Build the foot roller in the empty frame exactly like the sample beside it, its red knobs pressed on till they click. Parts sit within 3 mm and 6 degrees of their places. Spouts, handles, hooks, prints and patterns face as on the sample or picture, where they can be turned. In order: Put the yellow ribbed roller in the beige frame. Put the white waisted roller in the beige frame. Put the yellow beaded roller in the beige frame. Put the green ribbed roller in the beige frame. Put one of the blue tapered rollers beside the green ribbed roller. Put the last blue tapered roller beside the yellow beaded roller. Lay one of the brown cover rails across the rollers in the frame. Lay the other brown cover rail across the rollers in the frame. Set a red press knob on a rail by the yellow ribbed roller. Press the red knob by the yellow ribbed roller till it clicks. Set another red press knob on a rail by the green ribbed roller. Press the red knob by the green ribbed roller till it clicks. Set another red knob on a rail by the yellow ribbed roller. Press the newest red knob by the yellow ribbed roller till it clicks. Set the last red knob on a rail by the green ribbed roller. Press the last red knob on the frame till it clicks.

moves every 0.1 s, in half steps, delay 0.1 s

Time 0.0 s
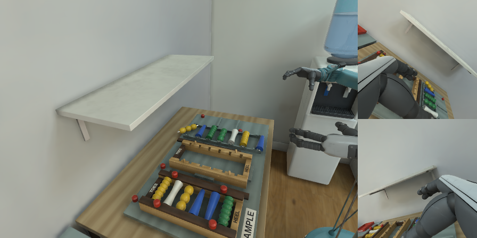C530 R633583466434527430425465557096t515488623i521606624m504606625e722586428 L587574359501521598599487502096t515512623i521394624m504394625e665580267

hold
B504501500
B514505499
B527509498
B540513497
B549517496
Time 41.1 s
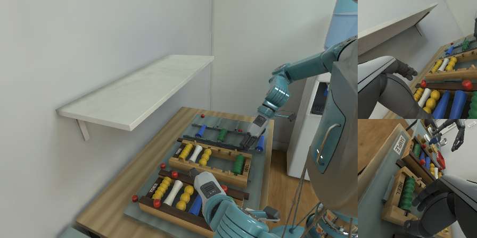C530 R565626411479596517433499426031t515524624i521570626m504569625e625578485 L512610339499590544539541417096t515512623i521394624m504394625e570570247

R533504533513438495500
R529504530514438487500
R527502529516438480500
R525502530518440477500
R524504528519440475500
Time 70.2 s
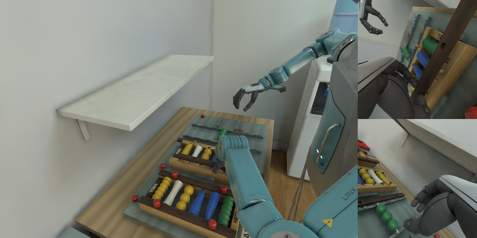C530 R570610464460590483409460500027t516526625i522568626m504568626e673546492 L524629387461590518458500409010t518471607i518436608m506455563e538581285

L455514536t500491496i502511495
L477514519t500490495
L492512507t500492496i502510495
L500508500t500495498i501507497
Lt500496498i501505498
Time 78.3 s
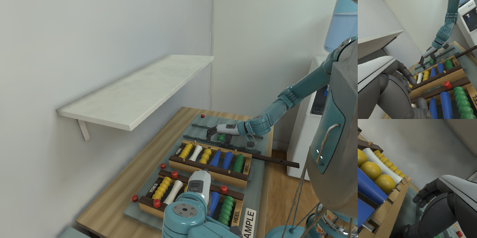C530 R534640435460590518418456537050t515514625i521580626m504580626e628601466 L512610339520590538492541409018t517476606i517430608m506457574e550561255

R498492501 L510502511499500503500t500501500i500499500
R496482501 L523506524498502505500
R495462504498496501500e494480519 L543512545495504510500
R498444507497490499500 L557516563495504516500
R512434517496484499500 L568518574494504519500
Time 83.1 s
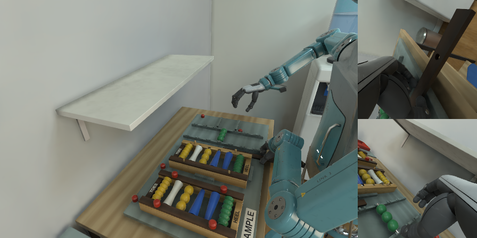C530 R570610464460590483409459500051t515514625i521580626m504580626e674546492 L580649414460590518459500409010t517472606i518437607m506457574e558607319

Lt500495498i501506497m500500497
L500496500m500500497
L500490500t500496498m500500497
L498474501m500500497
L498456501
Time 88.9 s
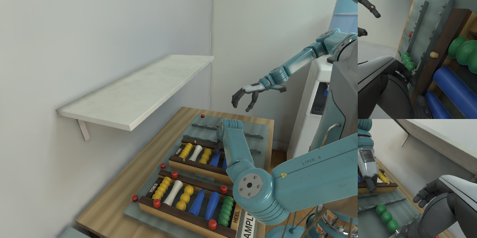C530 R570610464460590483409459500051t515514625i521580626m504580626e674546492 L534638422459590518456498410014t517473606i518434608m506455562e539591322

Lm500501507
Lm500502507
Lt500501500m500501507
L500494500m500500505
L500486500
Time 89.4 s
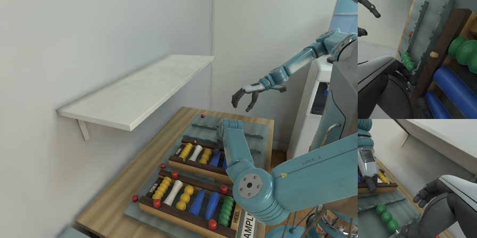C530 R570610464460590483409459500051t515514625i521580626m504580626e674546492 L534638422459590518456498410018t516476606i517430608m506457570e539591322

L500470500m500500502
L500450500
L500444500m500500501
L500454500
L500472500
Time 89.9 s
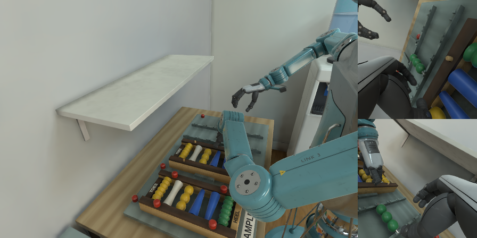C530 R570610464460590483409459500051t515514625i521580626m504580626e674546492 L534629422459589518456498410018t516476606i517430608m506457574e537587322

hold
L500498500
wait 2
Lt501500501i500499502
Lt501505508i498492510
Lt503518516i498479516
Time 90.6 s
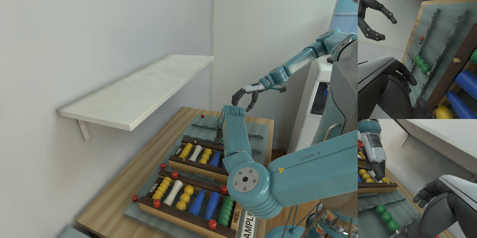C530 R570610464460590483409459500051t515514625i521580626m504580626e674546492 L534625422459590518457498410019t517477607i517429610m506457574e536586322

Lt499529516i499472513
Lt500528508i501479505
Lt497518500
Lt498508498i501494499
Li500496499
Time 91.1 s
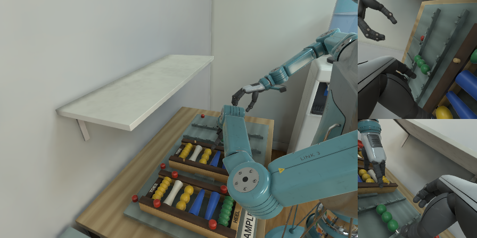C530 R570610464460590483409459500051t515514625i521580626m504580626e674546492 L534625422459590518457498410067t517510624i516398624m506457574e536586322

hold
hold
hold
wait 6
L498500501t500498501i499500500
L491500499500498500500t500489501i500505500
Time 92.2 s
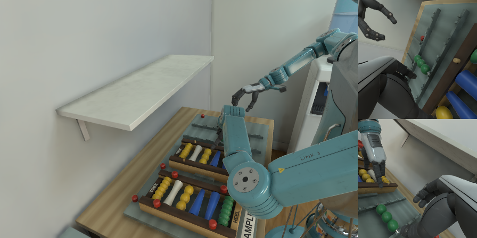C530 R570610464460590483409459500051t515514625i521580626m504580626e674546492 L534625422459590518457498410069t515512623i515399625m506457574e536586322

L479498494500496500500t500484501i500510500
L461500490502492499500i500511500
L445500487503490501500t500489500i500511500
L435500484503490501500t500487500i500511500
L430498482503488501500t500486500i500511500
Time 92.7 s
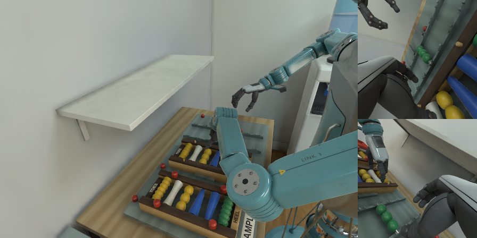C530 R570610464460590483409459500051t515514625i521580626m504580626e674546492 L524625420458589516462499408043t515493624i515414626m506457574e535585320

L430498482502488499500t500488500i500511500
L430498482500488500500t500491500i500512500
L431500484503488501500t500501500i500502500
L433500483503488501500t500496499i500506499m500500499
L432500481503488501500t500498500i500503500m499500500
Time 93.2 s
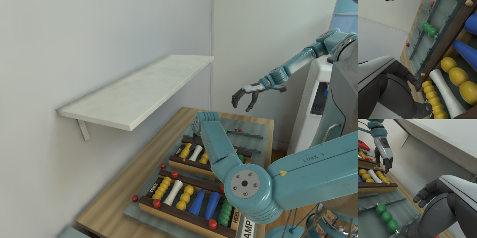C530 R570610464460590483409459500051t515514625i521580626m504580626e674546492 L506625415456589513472500404024t515481624i515427626m506457574e533582317

L430498482503488501500t500496500m500500501
L431500484503488501500t500499500i500501500m500500501
L431500484501488502500t500494499i501507498m500500499
L431500484500488500500t500499500i500502500m500499500
L433500483502490499500t500496499i500504499m500500499
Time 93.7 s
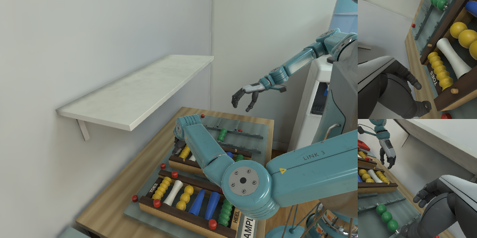C530 R570610464460590483409459500051t515514625i521580626m504580626e674546492 L487625410454588509483502401014t516475624i516434625m506457574e531579317

L442512484503490501500t499501501i499497501m500500501
L452526489503492501500
L470548493501494502500
L486560496t500501500
L497556499i500499500
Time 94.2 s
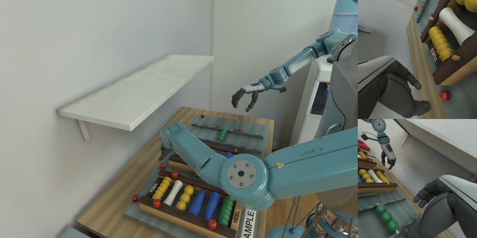C530 R570610464460590483409459500051t515514625i521580626m504580626e674546492 L475632407454588507490503401016t515475625i515432626m506457574e531579321

L497536499
L500518500
hold
hold
L500500500
hold
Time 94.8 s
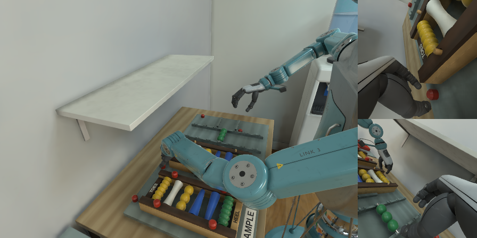C530 R570610464460590483409459500051t515514625i521580626m504580626e674546492 L474639407453588507490503401017t515476624i515431626m506457575e533582324

L500504500
L500508500
L501512502
L501516502
L500518500499500498500
L500518500
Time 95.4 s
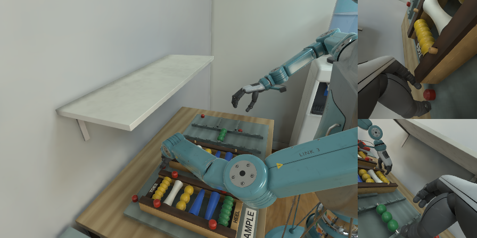C530 R570610464460590483409459500051t515514625i521580626m504580626e674546492 L474641407453588507490503401017t515476624i515431626m506457575e534583325

L500514500
L500510500
hold
hold
Lt501497500i500504500
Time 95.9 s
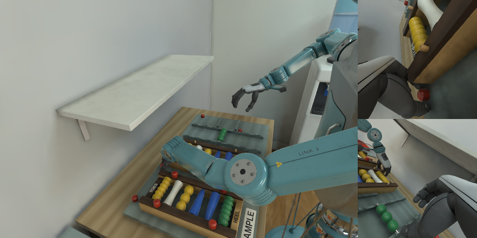C530 R570610464460590483409459500051t515514625i521580626m504580626e674546492 L474644407454588507490503401017t515476624i515431626m506457575e535583327

Lt501495500i500506500
Li500506500
Lt500495500i500506500
Lt500495500i500506500
Lt500499500i500503500
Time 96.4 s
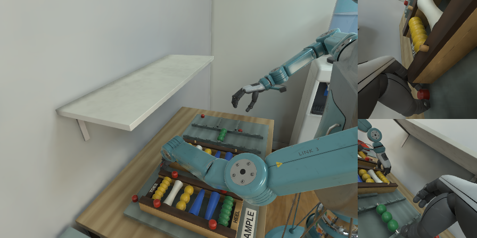C530 R570610464460590483409459500051t515514625i521580626m504580626e674546492 L474644407454588507490503401010t515472625i515437626m506457575e535583327

Lt501495499i501506498m500500499
Lt502490497i502510496m500500497
L500500500t501491497i501508497
L500492500t501494498i500504498m500500497
L500480500i500504499m500500497
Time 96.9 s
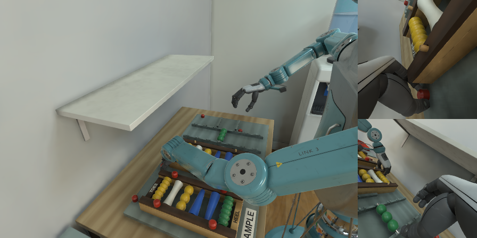C530 R570610464460590483409459500051t515514625i521580626m504580626e674546492 L474644407454589507490503401008t515471624i515439625m506456572e535583327

L500456500t501495499m500500497e485482480
L502436499i501505499m500500497e480474473
L509426497500504500500e480474467
L521430495500510500500m500500497
L543450490500520500500
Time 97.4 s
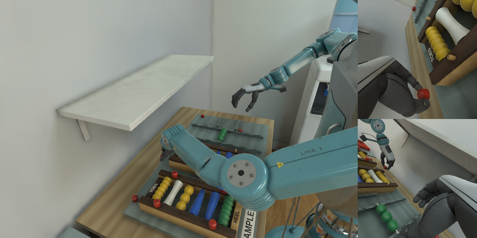C530 R570610464460590483409459500051t515514625i521580626m504580626e674546492 L476630407454588508488503401009t515471624i516439626m506456568e531579321

L561472487502528499500t501494499i501507498
L573492484501532497500t501492499i501508498m500499498
L576502482499532498500t500491498i501509497m500499498
L563510487500528500500t500490497i501510497m500499498
L545518491500520500500t501489497i502511497
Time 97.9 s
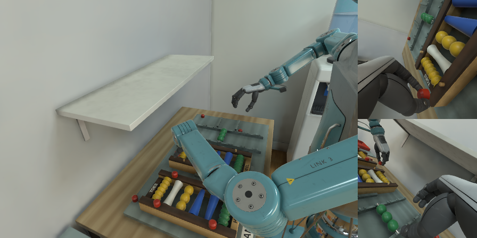C530 R570610464460590483409459500051t515514625i521580626m504580626e674546492 L493625404457588520463503407009t515471624i516439625m506455564e531579309

L523520494500512500500t501490497i502509497m500500499
L509516497t500494498i501506498
L502510499t500495499i500505498
L501504502499500498500m500501501
Lm500501502
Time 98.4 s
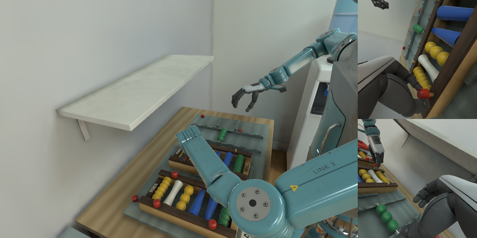C530 R570610464460590483409459500051t515514625i521580626m504580626e674546492 L498629403459588523457503410009t515471624i516439625m507455563e532581306

Li501505499
hold
hold
hold
L498502501
L498506501
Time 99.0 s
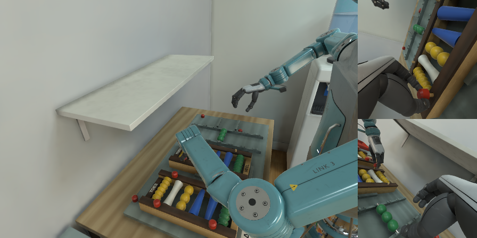C530 R570610464460590483409459500051t515514625i521580626m504580626e674546492 L498629403460589523457503410009t515471624i516438626m507456565e532581306

L498510501
L500512500
L500514500
L500512500
L500508500t500496499i500504499m500500501
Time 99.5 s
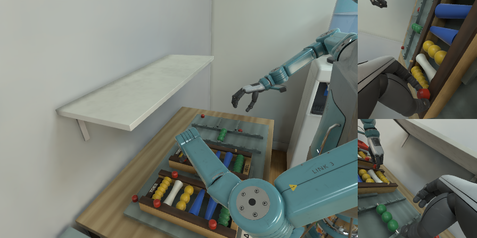C530 R570610464460590483409459500051t515514625i521580626m504580626e674546492 L497631403459589523457503410009t515471624i516438626m507456565e533582307

Lt500499500i500501500m500500501
Lt500501500i500499500m500500499
Lt500502500i500499500m500500499
Lt500502500i500498500
Lt500503500i500498500
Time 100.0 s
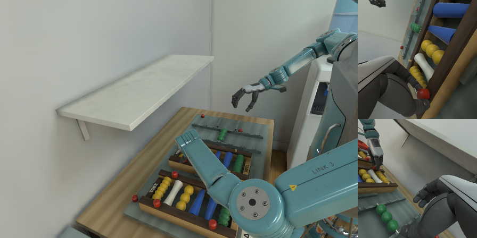C530 R570610464460590483409459500051t515514625i521580626m504580626e674546492 L497632403459589523457503410011t515472624i516437626m507456565e533582307

Lt500503500i500496500m500500501
Lt501501500i500496500m500500502
Lm500502504
Lm500500506
L500498500m500500506
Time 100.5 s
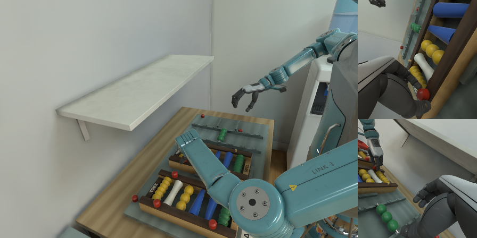C530 R570610464460590483409459500051t515514625i521580626m504580626e674546492 L497632403460589523457503410015t515475624i516432626m507457568e533582307

L500490500498500494500m500500502
L499482503494500487500m500500502
L499472509491500480500m500500502
L501468516488500472500
L506480523485500469500
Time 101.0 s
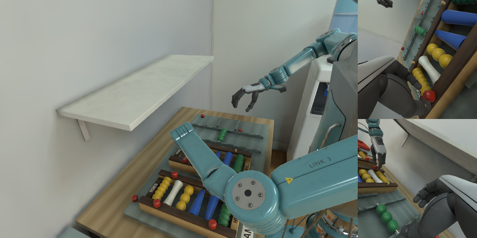C530 R570610464460590483409459500051t515514625i521580626m504580626e674546492 L497629404467593519457503410015t515475624i516432626m507457573e531580310

L509496526485500469500
L506510517490500476500
L502516506493498486500
R500500500 L501522497
L502530495499500498500
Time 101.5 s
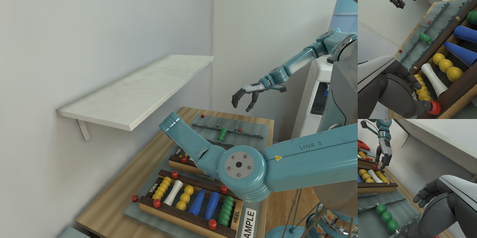C530 R570610464460590483409459500051t515514625i521580626m504580626e673546492 L500628408490599509458504409015t515475624i516432626m507457574e530576324

L502534493
L502536493
L502538495
hold
Lt503501502
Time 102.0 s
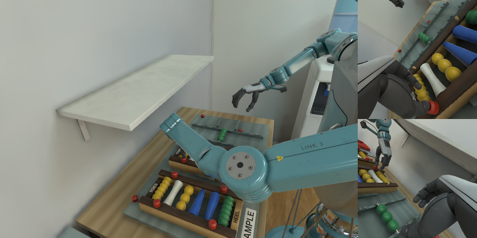C530 R570610464460590483409459500051t515514625i521580626m504580626e673546492 L500628407489599509458503409014t513474623i516432626m507457574e530576324

L501536496
hold
L501528497t504502502
L499520498
L497508497t505502501
L493496492e494494494
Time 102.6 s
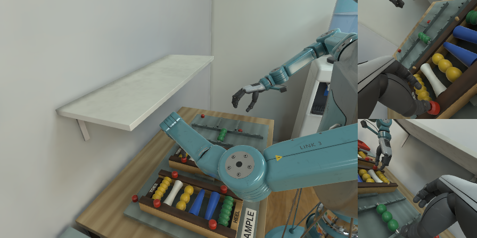C530 R570610464460590483409459500051t515514625i521580626m504580626e674546492 L500628407489599508458503409014t514474625i516432626m507457574e530576324

L490494482t504503500
L487500475502500499500t501502500
L490514478t498500499
L494526487t497499499
L497526497
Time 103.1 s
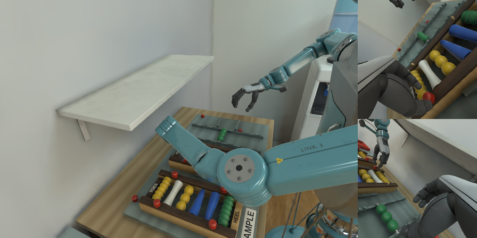C530 R570610464460590483409459500051t515514625i521580626m504580626e674546492 L497629403490599508458504409016t517476625i516432626m507457574e529575321

L498518501
L500510500
hold
hold
Lt500498500i500504499
L500500500t500496500i500506499
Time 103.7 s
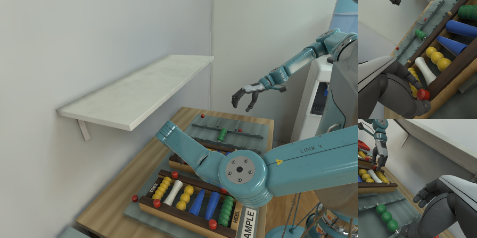C530 R570610464460590483409459500051t515514625i521580626m504580626e674546492 L497632403490599508458504409015t515475624i516432626m507457574e530577322

Lt500496500i500505500
Lt500496500i500504500
Lt500496500i500499500
Lt500499500i500502500
Lt500498499i500505499m500499498
L500496500m500500497
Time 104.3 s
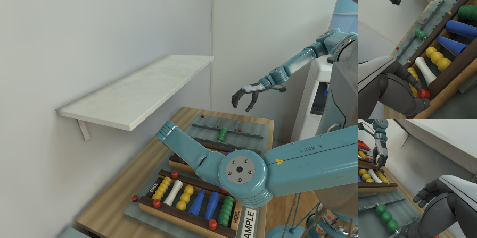C530 R570610464460590483409459500051t515514625i521580626m504580626e674546492 L497632403490599508458504409009t515471625i516436626m507457574e530577322

L500494500t500496499i501506499m500500497
Li501505499m500500497
hold
L500496500m500500498
hold
